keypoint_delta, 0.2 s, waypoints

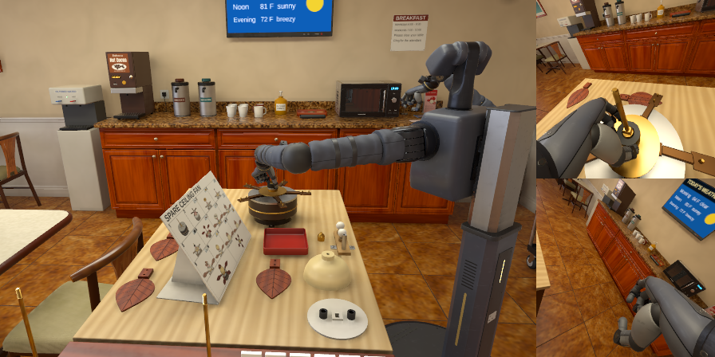R 675 263 1798, -9 98 15, -53 -17 83, 16, tips 18 25 107, 17 69 108, 7 44 74, -10 40 66, -22 39 60. L 10 523 1485, 38 90 23, 53 0 -85, 24, tips 16 -19 124, 16 -73 125, 7 -44 63, -10 -41 57, -22 -41 52. Base. Camera 1437, 0 32 95, 100 1 0

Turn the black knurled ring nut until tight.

R499500500503501496498499503t500499499i501500500m500500500r500500500l500500500 L492499513498500486528500467t500480495i501519496m500499499r499499500l500500500 B500500500
